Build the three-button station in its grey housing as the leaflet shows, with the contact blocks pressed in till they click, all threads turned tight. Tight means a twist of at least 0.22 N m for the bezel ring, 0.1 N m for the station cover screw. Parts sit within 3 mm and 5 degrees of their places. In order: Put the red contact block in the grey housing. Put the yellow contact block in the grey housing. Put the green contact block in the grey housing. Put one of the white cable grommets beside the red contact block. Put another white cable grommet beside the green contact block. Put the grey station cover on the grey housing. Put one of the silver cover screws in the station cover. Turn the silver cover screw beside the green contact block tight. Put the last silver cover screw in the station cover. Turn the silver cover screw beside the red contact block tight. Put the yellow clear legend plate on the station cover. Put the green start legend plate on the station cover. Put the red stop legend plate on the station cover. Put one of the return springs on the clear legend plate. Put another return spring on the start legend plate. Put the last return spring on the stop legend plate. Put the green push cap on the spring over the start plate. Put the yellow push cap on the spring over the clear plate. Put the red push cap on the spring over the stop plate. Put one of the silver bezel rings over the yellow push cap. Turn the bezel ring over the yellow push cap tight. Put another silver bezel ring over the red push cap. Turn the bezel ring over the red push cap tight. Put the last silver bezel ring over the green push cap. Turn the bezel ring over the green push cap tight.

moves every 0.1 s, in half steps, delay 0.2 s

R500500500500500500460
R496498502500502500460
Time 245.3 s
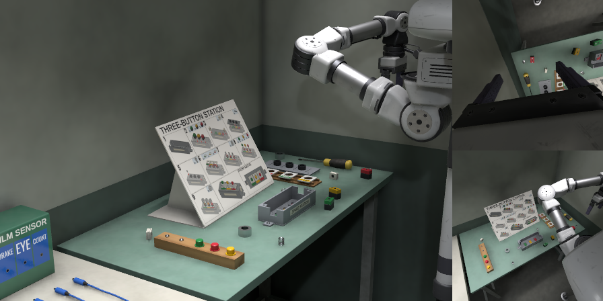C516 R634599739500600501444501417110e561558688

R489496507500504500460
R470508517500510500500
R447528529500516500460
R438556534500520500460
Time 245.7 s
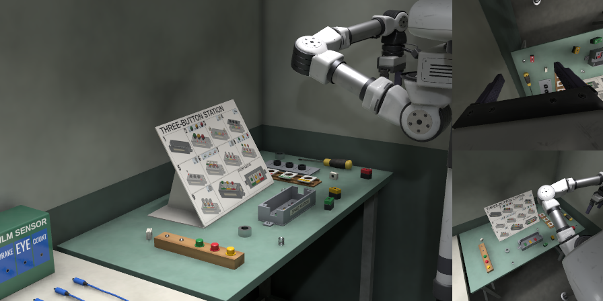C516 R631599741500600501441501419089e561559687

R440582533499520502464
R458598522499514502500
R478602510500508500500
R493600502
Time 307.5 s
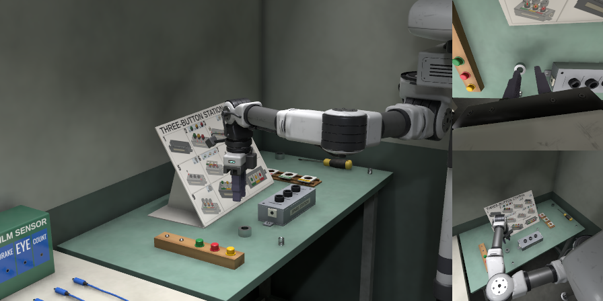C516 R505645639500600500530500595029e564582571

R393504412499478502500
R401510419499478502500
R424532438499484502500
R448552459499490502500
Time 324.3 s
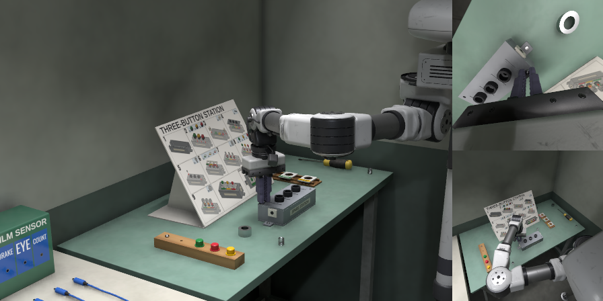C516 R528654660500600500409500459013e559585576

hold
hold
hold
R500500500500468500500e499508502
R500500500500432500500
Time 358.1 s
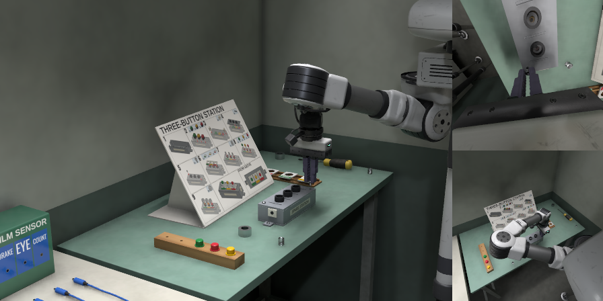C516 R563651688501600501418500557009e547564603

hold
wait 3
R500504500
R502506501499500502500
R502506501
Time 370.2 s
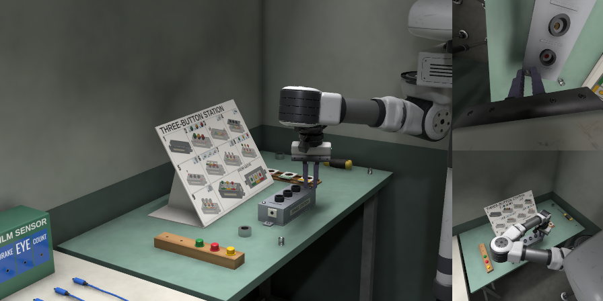C516 R564654688500600500401500516015e545575602

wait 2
R500500500500466500500e500506500
R500500500500430500500
R500500500500400500500
R500500500499384502500
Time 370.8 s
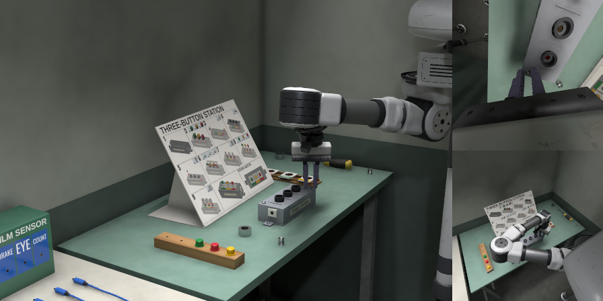C516 R564654688500600500400500493015e545576602

R500500500499376502500
R500500500500372500500
R500500500500372500500
R500500500500372500500
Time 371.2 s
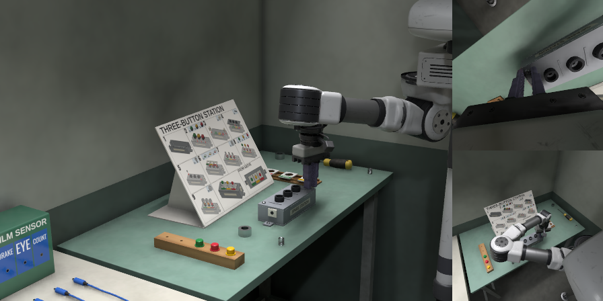C516 R564654688500600500439500421015e545575602

R500500500500372500500e500502500
R500500500500372500500
R500500500500372500500
R500500500500374500500
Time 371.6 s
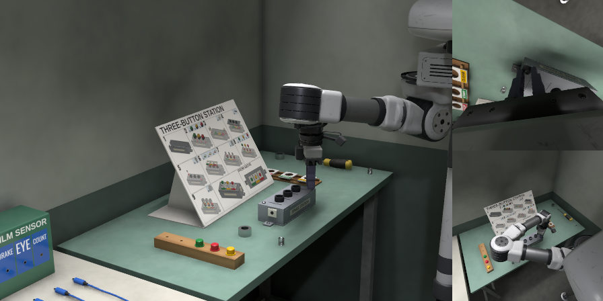C516 R564654688500600500524500403015e545574602

R500500500499374502500
R500500500499372502500
R500500500500372500500
R500500500500372500500
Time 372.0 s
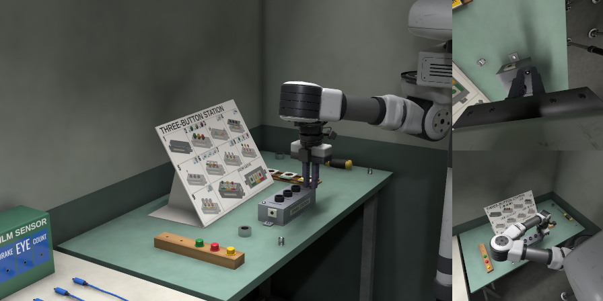C516 R564654688500600500590500457015e545572603

R500500500500372500500
R500500500499372502500
R500500500499372502500
R500500500500374500500
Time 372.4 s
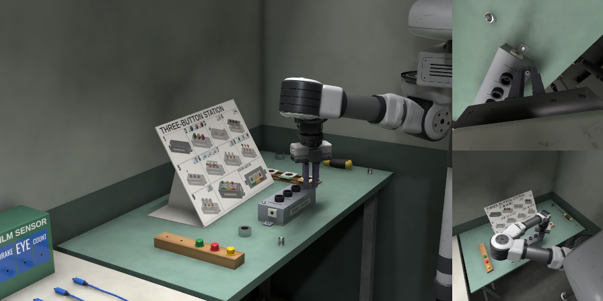C516 R564654688500600500590500544015e545570603

R500500500500372500500
R500500500500372500500e503494500
R500500500499372502500
R500500500499374502500
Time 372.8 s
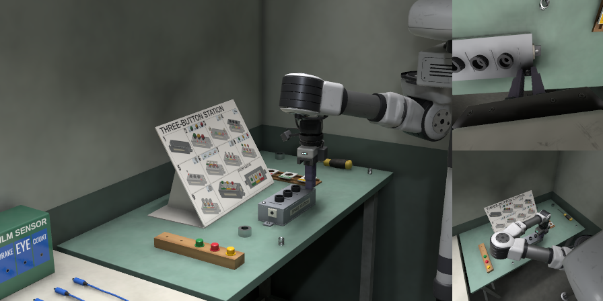C516 R564654688500600500522500598015e546568604

R500500500499372502500
R500500500500374500500e502494501
R500500500500388500500
R500500500500410500485
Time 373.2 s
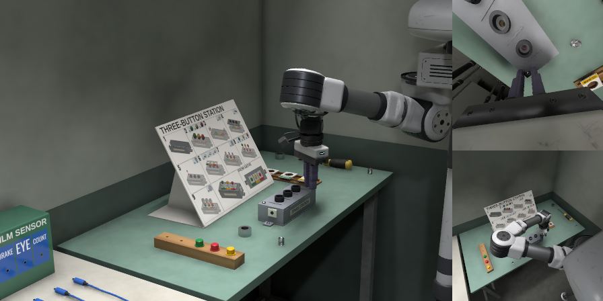C516 R564654688500600500430500572015e546566604

R500500500500446500500
hold
hold
R498500499500506500500
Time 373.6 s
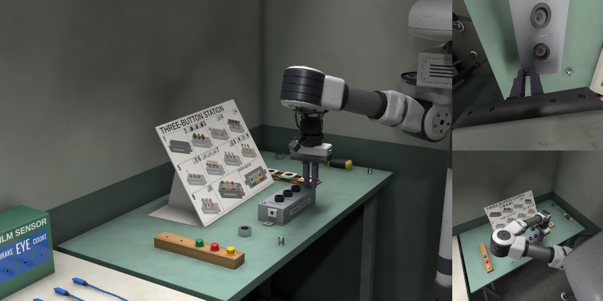C516 R564654688500600500411500545009e546565604

R498500499500534500500
R498500499500566500500
R500500500500598500500
R500500500500616500500
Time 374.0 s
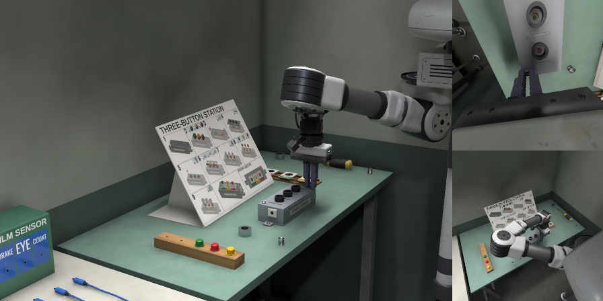C516 R564654688500600500423500564009e546566604

R500500500500626500500
R498500499500628500500
R498500499501628498500
R500500500501628498500
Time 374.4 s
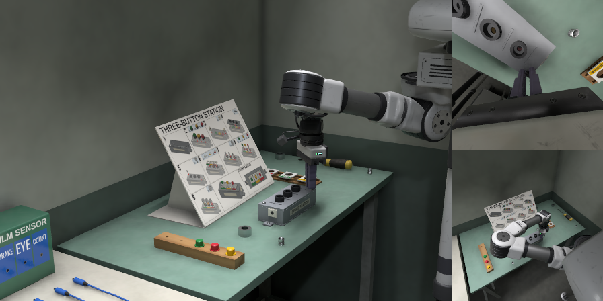C516 R564654688500600500497500600009e546568604

R500500500500628500500
R500500500500628500500e495516496
R500500500501628498500
R500500500501626498500
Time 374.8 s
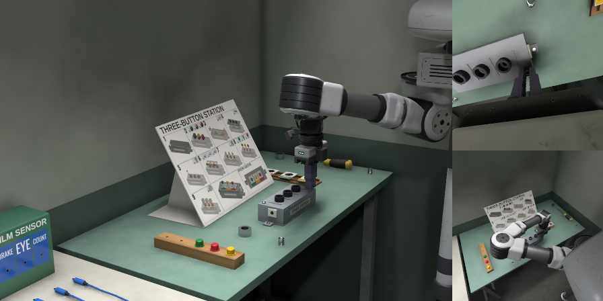C516 R564654688500600500576500564009e545570603

R500500500501626498500
R500500500501628498500
R500500500501628498500
R500500500501628498500
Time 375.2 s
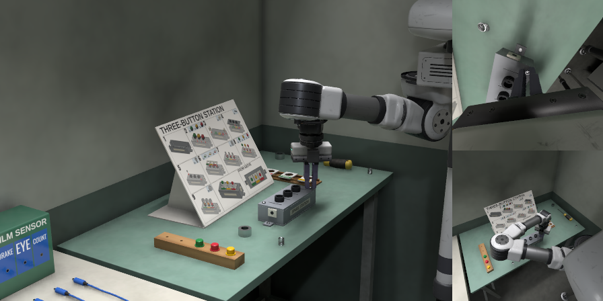C516 R564654688500600500598500481009e545572603

R500500500501628498500
R500500500500628500500
R500500500500628500500
R500500500500628500500
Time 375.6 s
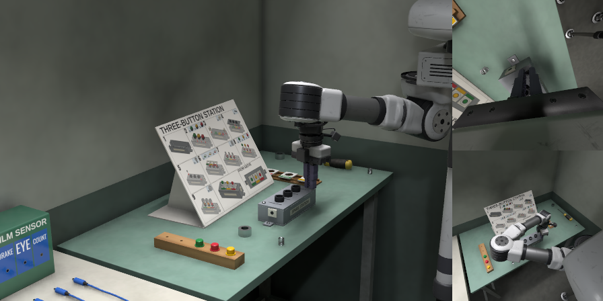C516 R564654688500600500546500411009e545573602

R500500500501628498500e500512497
R500500500501628498500
R500500500500626500500
R500500500500626500500
